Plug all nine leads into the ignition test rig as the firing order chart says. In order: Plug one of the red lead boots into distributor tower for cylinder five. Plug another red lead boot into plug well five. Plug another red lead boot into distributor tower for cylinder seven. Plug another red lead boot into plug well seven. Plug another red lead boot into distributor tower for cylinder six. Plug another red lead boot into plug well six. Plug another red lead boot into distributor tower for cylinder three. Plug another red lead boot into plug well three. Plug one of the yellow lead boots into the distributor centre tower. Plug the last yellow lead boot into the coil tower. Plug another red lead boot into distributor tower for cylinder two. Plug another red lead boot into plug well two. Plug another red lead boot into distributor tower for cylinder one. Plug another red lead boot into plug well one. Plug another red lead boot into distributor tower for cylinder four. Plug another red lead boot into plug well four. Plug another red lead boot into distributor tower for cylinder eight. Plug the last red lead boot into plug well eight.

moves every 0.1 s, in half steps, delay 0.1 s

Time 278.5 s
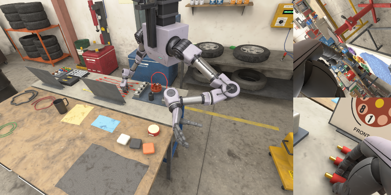C538 R427751606515598487457495410012t515533624i521559625m505559625r488541558l473538553e479648628 L546644360575518436566470569096t515512623i526395624m505394625r484394622l460398603e604628418

R498458502500498500500t504529487r500501499l500501498
R508452503499492508500t503522492i499487495m500489495r500501499
R520458501497484518500t503521492r500501499
R532474503496478524500t503524491i499486495r500501499l500501499
R534488505494476527500t503527489i499485494m500487494
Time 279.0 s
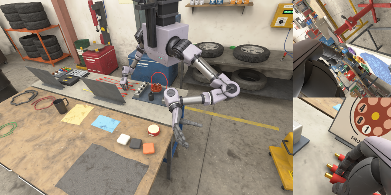C538 R429741607508599488465491407012t515532624i521559626m505559625r488542556l472540551e483637637 L546644360575518436566470569096t515512623i526395624m505394625r484394622l460398603e604628418

R534494505493476529500t504529488i499484493m500486493
R534494505493476529500t503522492i499487495m500490495
R535494509495476530500
R535496511496476528500
R535494511494476527500
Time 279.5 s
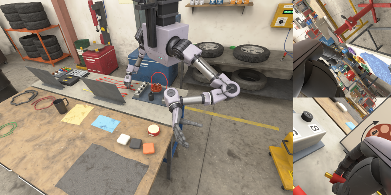C538 R437739609486597482489481402012t515532624i521559625m505559625r488543556l472540551e490634640 L546644360575518436566470569096t515512623i526395624m505394625r484394622l460398603e604628418

R537492512493476529500
R538490514493478529500
R536488516492478529500
R534488517492478529500
R536486518492476529500
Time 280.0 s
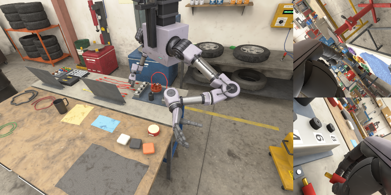C538 R445737612466589471516475404012t515532624i521559625m505559625r488543556l472540551e496632640 L546644360575518436566470569096t515512623i526395624m505394625r484394622l460398603e604628418

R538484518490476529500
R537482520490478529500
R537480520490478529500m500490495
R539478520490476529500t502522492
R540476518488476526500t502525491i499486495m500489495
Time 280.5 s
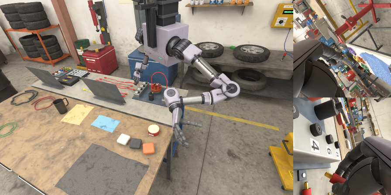C538 R455731616451575455542475413012t516532624i521559625m505559625r488543556l472540551e500632640 L546644360575518436566470569096t515512623i526395624m505394625r484394622l460398603e604628418

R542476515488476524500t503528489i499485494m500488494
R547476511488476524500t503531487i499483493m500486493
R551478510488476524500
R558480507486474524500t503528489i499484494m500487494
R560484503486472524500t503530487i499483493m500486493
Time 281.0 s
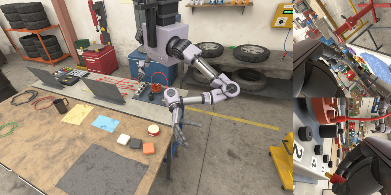C538 R467724619447557437565479427012t515532624i521559625m505559625r488543556l472540551e503632639 L546644360575518436566470569096t515512623i526395624m505394625r484394622l460398603e604628418

R563484500486472524500
R565486498486472522500
R571486499486472522500
R569488498487472520500
R571488497487472520500
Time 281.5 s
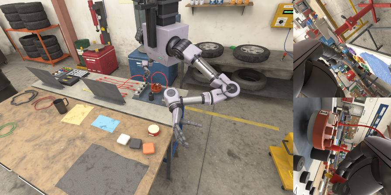C538 R485719618455537419584487448012t515532624i521559625m505559625r488543556l472540551e507634637 L546644360575518436566470569096t515512623i526395624m505394625r484394622l460398603e604628418

R570490494487470520500
R568492492485470518500
R558496480485472516500
R529504454490482511500
R506512436495490507500
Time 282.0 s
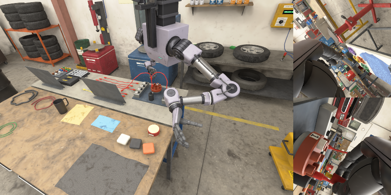C538 R502717614472520406596497471012t515532624i521559625m505559625r488543556l472540551e510634636 L546644360575518436566470569096t515512623i526395624m505394625r484394622l460398603e604628418

R493516440
R490514458
R493508479t503526490i499485494m500488494
Rt502521492i499487495m500490495
hold
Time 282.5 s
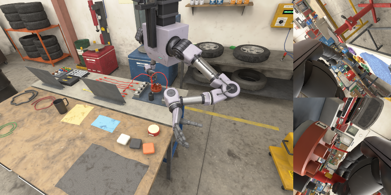C538 R501719603474518405596499473012t515532624i521559625m505559625r488543556l472540551e511636635 L546644360575518436566470569096t515512623i526395624m505394625r484394622l460398603e604628418

hold
Rt502522492
hold
hold
hold
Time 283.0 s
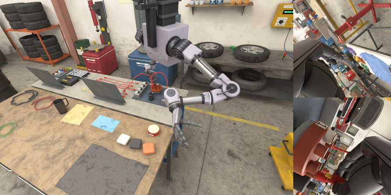C538 R501720603474519405596499473012t515532624i521559625m505559625r488543556l472540551e511636635 L546644360575518436566470569096t515512623i526395624m505394625r484394622l460398603e604628418

R500502500
R502510502496500501500
R503516505492500501500
R502516502492500501500
R500514500t502525490i499486494m500489494
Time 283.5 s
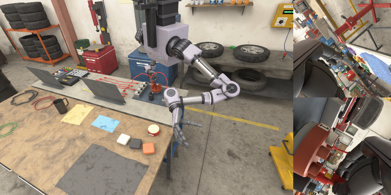C538 R502722603474515405596498473012t515532624i521559625m505559625r488543556l472540551e510641631 L546644360575518436566470569096t515512623i526395624m505394625r484394622l460398603e604628418

R500516498t503528489i499484494m500487494
R500516498t502522492i499487495m500491495
R498510500
Rt503524491m500490495
Rt503527489i499485494m500488494
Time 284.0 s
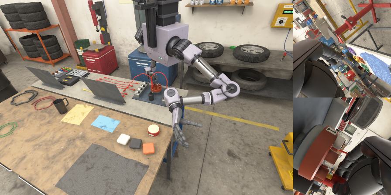C538 R501725603474514405596498473012t515532624i521559625m505559624r488543556l472540551e508644629 L546644360575518436566470569096t515512623i526395624m505394625r484394622l460398603e604628418

Rt504530488i499484494m500487494
Rt504531487i499483493m500486493
hold
R498506500
R496510499
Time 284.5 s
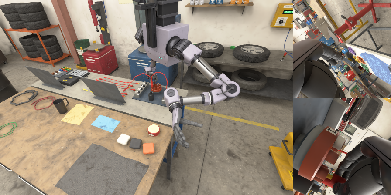C538 R501725603474514405596498473012t514532624i521559625m505559624r488543556l472540551e508645629 L546644360575518436566470569096t515512623i526395624m505394625r484394622l460398603e604628418

R494512499
R494512499
R492514499
R492516499
R490514498
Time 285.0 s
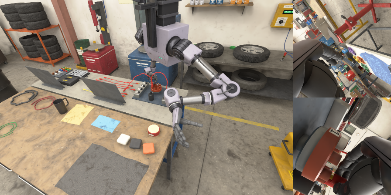C538 R501726603474513404596497473012t513533624i522559626m505560625r488543556l472540551e506648626 L546644360575518436566470569096t515512623i526395624m505394625r484394622l460398603e604628418

R490514498
R490514500
hold
R496502499
R502496500
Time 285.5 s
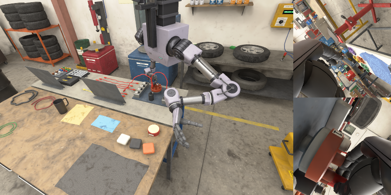C538 R501728603474514404596497473012t513534624i522560626m505561625r488543556l472540551e506648626 L546644360575518436566470569096t515512623i526395624m505394625r484394622l460398603e604628418

R502496500
R502496500
Rt502523491i499487495m500489495
hold
R500500500t502526489i499485494m500488494
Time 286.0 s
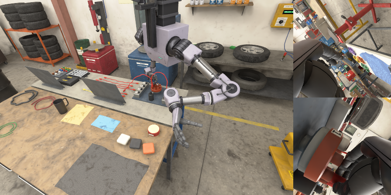C538 R501727603474514405596498473012t515533624i522560626m505560625r488543556l472540551e507647627 L546644360575518436566470569096t515512623i526395624m505394625r484394622l460398603e604628418

hold
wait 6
Rt501525490i499486495m500488495
Rt500513496i499493498m500494498
Rt501500500i500501500m500499500
Rt500499500m500500499
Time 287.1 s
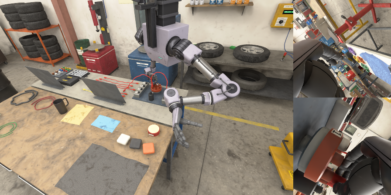C538 R501727603474514405596498473014t514532624i522560626m505561626r488543556l472540551e507647627 L546644360575518436566470569096t515512623i526395624m505394625r484394622l460398603e604628418

Rm500501500
Rt500500499i500501500
Rt500499500i500501500m500501500
Rt500496500i501505500m500504500r500500501l500500501
Rr500499505l500499504
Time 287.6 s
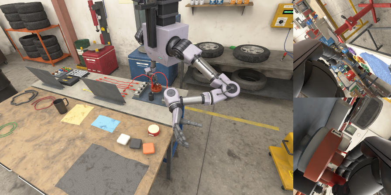C538 R501727603474514405596498473019t515529624i522563626m505563626r488543556l472540551e507647627 L546644360575518436566470569096t515512623i526395624m505394625r484394622l460398603e604628418

Rt500498500i500503500l501497505
Rr500499505l501498506
R502494512t500501500r500499505
R508484529r500499504l500500503
R509476550502496500500r500499503l500500502
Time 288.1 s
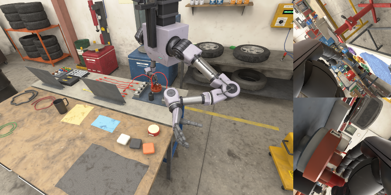C538 R502726606474514405596498473023t515528624i522566626m505566626r489541564l473538558e506646628 L546644360575518436566470569096t515512623i526395624m505394625r484394622l460398603e604628418

R506474566504492503500r500499502
R487478561507484505500
R460484536513474508500
R440492519515468510500
R432500518514466512500
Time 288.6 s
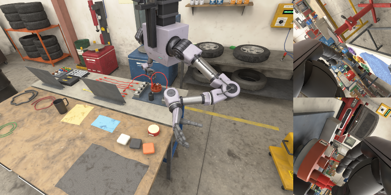C538 R496721618490521403599505490023t515528624i522566626m505566626r489540566l473538559e499638636 L546644360575518436566470569096t515512623i526395624m505394625r484394622l460398603e604628418

R429506517516466513500
R427506515517468511500
R425508515517466511500
R425508515516466513500
R425506513516466513500
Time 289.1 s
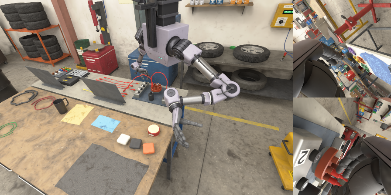C538 R478723622516535408596515522023t515528624i522566626m505566626r489540566l473538559e484634639 L546644360575518436566470569096t515512623i526395624m505394625r484394622l460398603e604628418

R427506511516468513500
R428504509517468511500
R428504509516468513500
R428504507516468513500
R430502506516468513500
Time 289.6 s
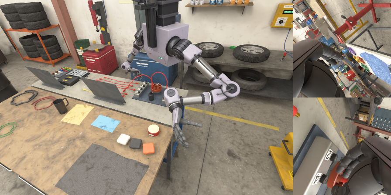C538 R460725626537551422583519552023t515528624i522566626m505566626r489540566l473538559e470632638 L546644360575518436566470569096t515512623i526395624m505394625r484394622l460398603e604628418

R433502504518468513500
R433500502518468515500
R434500498516468515500
R430500493516466515500
R433500486516468515500
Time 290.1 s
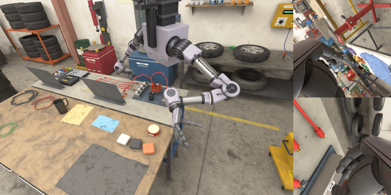C538 R443726627549566444562519576023t515528624i522566626m505566626r489540566l473538559e460631636 L546644360575518436566470569096t515512623i526395624m505394625r484394622l460398603e604628418

R435498476516468517500
R438498468516468517500
R441500461516468517500
R448504456516470517500
R457504453514472516500
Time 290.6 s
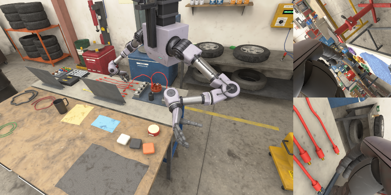C538 R427726620551580469535514593023t515528624i522566626m505566626r489540566l473538559e455635631 L546644360575518436566470569096t515512623i526395624m505394625r484394622l460398603e604628418

R466502458512476514500
R473502466508482511500
R485502479505490507500
R493500491
hold
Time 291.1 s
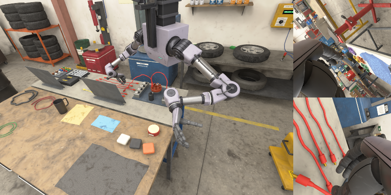C538 R421727613548586481521510597023t515528624i522566626m505566626r489540566l473538559e455640627 L546644360575518436566470569096t515512623i526395624m505394625r484394622l460398603e604628418

hold
R498506500
R490528497499502496500t500496500i500503499m500504499
R483552491499504492500
R480570485499504492500i500503500m500503500
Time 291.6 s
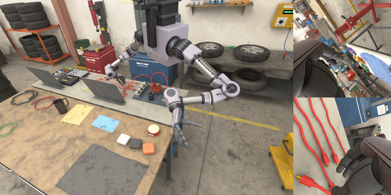C538 R419732612550584480523510597028t515525624i522568625m505569625r489540566l473538559e453645621 L546644360575518436566470569096t515512623i526395624m505394625r484394622l460398603e604628418

R482576485499502494500
R494566489
R505548495
R510534500502500500500
R508524499
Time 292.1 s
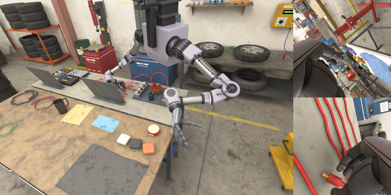C538 R418747610553582479524509597031t515524624i523570625m505570625r489540566l473538559e450654608 L546644360575518436566470569096t515512623i526395624m505394625r484394622l460398603e604628418

R504512499
hold
R500500502
hold
Rt500502500i500498500m500498500
Rt500505500i500495500m500495500
Ri500495500m500495500
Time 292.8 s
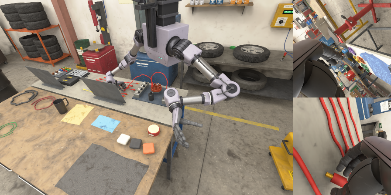C538 R419748610553582479524509597029t515525624i522569625m505569625r489540566l473538559e450655607 L546644360575518436566470569096t515512623i526395624m505394625r484394622l460398603e604628418

Rt500504500i500495500m500495500
Rt500504500i500495500m500495500
Rt500504500i499495500m500495500
Rt500504500i499494500m500495500
Rt500501500i500499500m500499500
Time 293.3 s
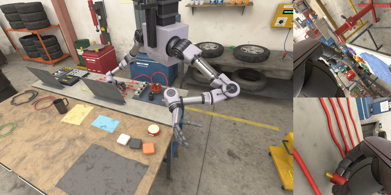C538 R419748610553582479524509597016t515531625i522561626m505561626r489540566l473538559e450655607 L546644360575518436566470569096t515512623i526395624m505394625r484394622l460398603e604628418

Rt501513496i500494498m500495497r500500499l500500499
Rt503525490i499489495m500489494r500500497l500500497
Rt504532486i499484493m500485492
Rt504530487r500500497l500500498
Rt504530487i499483493m500484492r500500497l500500498
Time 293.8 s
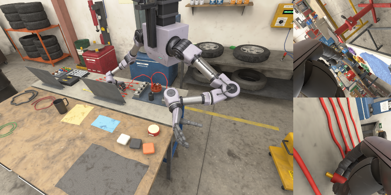C538 R419748610553582479524509597012t515533624i522560625m505560625r489540563l473538557e450655607 L546644360575518436566470569096t515512623i526395624m505394625r484394622l460398603e604628418

Rr500500497l500500498
Rr500500497l500500498
R500498500
R500480502m500485493r500501497l500501498
R500460502
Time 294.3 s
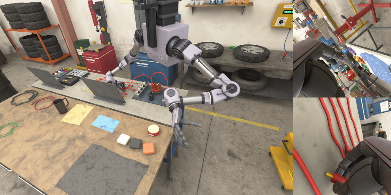C538 R419748610553582479524509597012t515533624i522560625m505560625r489540559l473538554e450654608 L546644360575518436566470569096t515512623i526395624m505394625r484394622l460398603e604628418

R503442494496510499500
R509436479490520498500r500501499l500501498
R515438470486528498500
R516448464482532497500
R516454460482534497500r500501499l500501500
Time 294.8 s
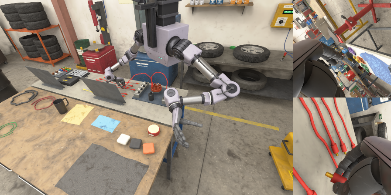C538 R421733605548581466538515591012t515533624i522560625m505560625r488542556l472539551e453646620 L546644360575518436566470569096t515512623i526395624m505394625r484394622l460398603e604628418

R514458462482536497500
R514462462482536497500
R514464460480536497500
R512468459482534497500
R512472463484532498500
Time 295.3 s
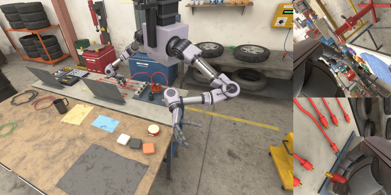C538 R424723594535573442563527572012t515533624i522560625m505560625r488543555l472540551e455639628 L546644360575518436566470569096t515512623i526395624m505394625r484394622l460398603e604628418

R510478471486528496500
R507482479488522496500
R504490488
R501496494496504499500
hold
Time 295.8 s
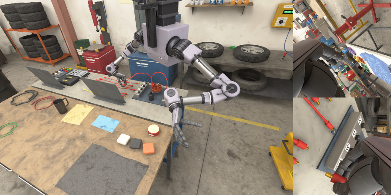C538 R425718587525567430576531558012t515533624i522560625m505560625r488543555l472540551e457636632 L546644360575518436566470569096t515512623i526395624m505394625r484394622l460398603e604628418

hold
hold
B496502494
B489507482
B481513469
B474518457
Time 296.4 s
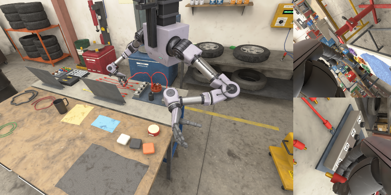C538 R430718591523567429578531555012t515533624i522560625m505560625r488543555l472540551e467636635 L543644360573518434568470567096t515512623i526395624m505394625r484394622l460398603e604628415

B468522447
B462526436
B458529430
B456532424
B455534422
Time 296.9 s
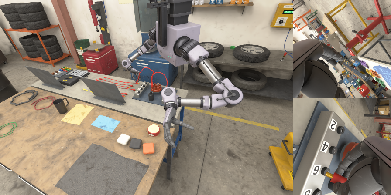C538 R470718609507567426588531537012t515533624i522560625m505560625r488543555l472540551e518636644 L530644359557518420581470551096t515512623i526395624m505394625r484394622l460398603e600629399

B453534420
B453534420
B457531426
B459530430
B463526438
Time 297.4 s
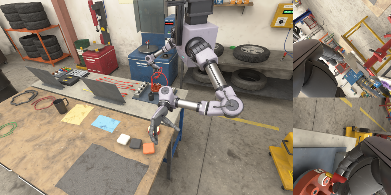C538 R524718619486567427594531510012t515533624i522560625m505559625r488543555l472540551e580636640 L512644362532518407592470526096t515512623i526395624m505394625r484394622l460398603e591629381

B469521448
B476516459
B483512470
B490507483
hold
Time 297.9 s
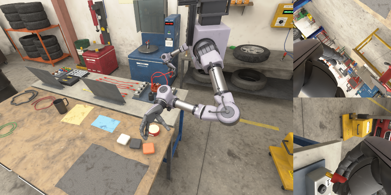C538 R556718618474567430595531495012t515533624i522560625m505559625r488543555l472540551e609636631 L503644366517518403595470511096t515512623i526395624m505394625r484394622l460398603e585628374

hold
hold
hold
hold
R501502482496508501500
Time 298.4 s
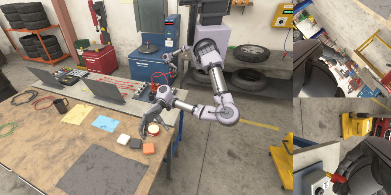C538 R556718618474567430595531495012t515533624i522560625m505559625r488543555l472540551e609636631 L503644366516518403595470511096t515512623i526395624m505394625r484394622l460398603e585628374

R502506462491516503500
R503510444487524504500
R502512434485528506500
R503510426483532505500
R506510424483532505500
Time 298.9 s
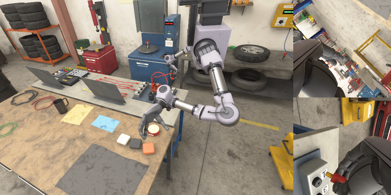C538 R556720605459559430591533475012t515533624i522560625m505559625r488543555l472540551e617638627 L503644366516518403595470510096t515512623i526395624m505394625r484394622l460398603e585628374

R505508426483532505500
R507506426483534505500
R511504429483534505500
R513502431483534505500
R510500437483534505500
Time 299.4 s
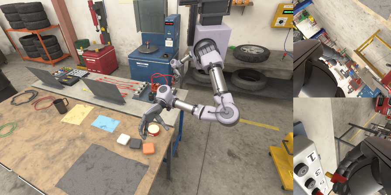C538 R557721586437546438577531444012t515533624i522560625m505559625r488543555l472540551e630640618 L503644366516518403595470510096t515512623i526395624m505394625r484394622l460398603e585628374

R507500442483534505500
R500502449485534506500
R491504450485534506500
R487504453485534506500
R485504451485534504500
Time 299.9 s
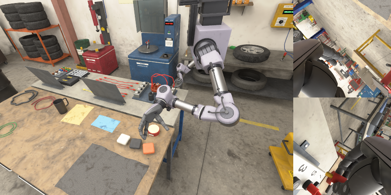C538 R555721573418535455554524420012t515533624i522560625m505559625r488543555l472540551e641645603 L503644367516518403595470510096t515512623i526395624m505394625r484394622l460398603e585628374

R485506453487534504500
R483506453487534504500
R485504451485536504500
R485502451487534504500
R483502451487534504500
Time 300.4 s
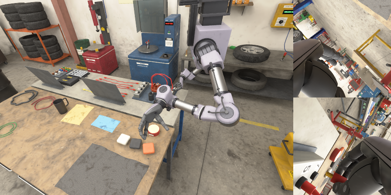C538 R551722561406528480525514404012t515533624i522560625m505559625r488543555l472540551e648650582 L503644366516518403595470510096t515512623i526395624m505394625r484394622l460398603e585628374

R481502451487534504500
R475502452486534502500
R465504454488534502500
R442508471491524503500
R427512489496512501500
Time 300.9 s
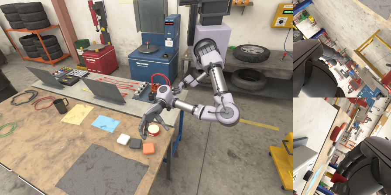C538 R543722550403524506494503400012t515533624i522560625m505559625r488543555l472540551e646655558 L503644366516518403595470510096t515512623i526395624m505394625r484394622l460398603e585628374

R431516502
R449516502
R475510502
Rt503530487
hold
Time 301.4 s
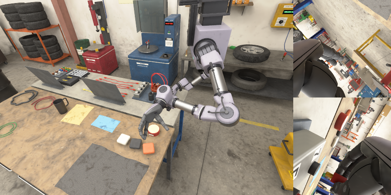C538 R531726550403524509492502400012t515533624i522560625m505559625r488543555l472540551e638661558 L503644366516518403595470510096t515512623i526395624m505394625r484394622l460398603e585628374

R500500500
hold
hold
R498508500498500498500
R498514500496500497500
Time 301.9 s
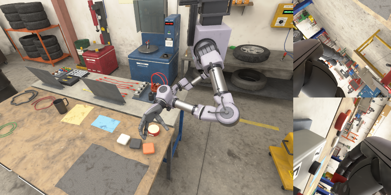C538 R531726550403525508492502400012t515533624i522560625m505560625r488543555l472540551e638661558 L503644366516518403595470510096t515512623i526395624m505394625r484394622l460398603e585628374

R498516500
R500516500
R500516498
R500516498
R500510500
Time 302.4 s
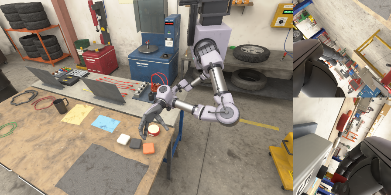C538 R530730550404525508492501400012t514533624i522560625m505560625r488543555l472540551e635663558 L503644366516518403595470510096t515512623i526395624m505394625r484394622l460398603e585628374

R500506500
hold
hold
R500502500
hold
R500506502
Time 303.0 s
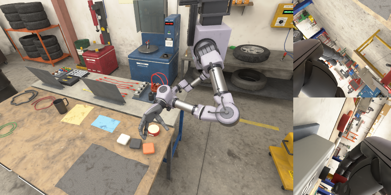C538 R530731550404525508492501400012t513533624i522560625m505560625r488543555l472540551e635663558 L503644366516518403595470510096t515512623i526395624m505394625r484394622l460398603e585628374

R501512504
R503514505
R503514505
R503516507
R505518507
